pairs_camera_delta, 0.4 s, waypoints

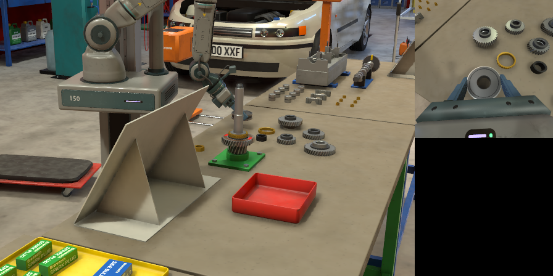R 125 -88 2159, 69 67 29, 11 30 -95, 70. Base. Camera 1420, 1 -95 -30

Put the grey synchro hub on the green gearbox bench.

position x=-1 y=+28 z=+14 rotation rx=+0.0 ry=-0.4 rz=-0.2 grip=-13 | base forward=+0 left=+0 turn_left=+0.0
